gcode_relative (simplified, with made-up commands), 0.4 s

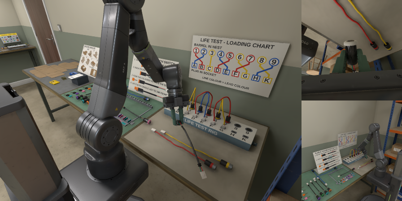R 371 -130 150, -29 -37 -88, 78 -62 0, 22. Base. Camera -144 -415 605, 65 56 -51, 65 -76 -2

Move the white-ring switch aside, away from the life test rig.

G91 G1 X-59.5 Y36.6 Z-26.8 A8.1 B-5.8 C24.9 S0.0
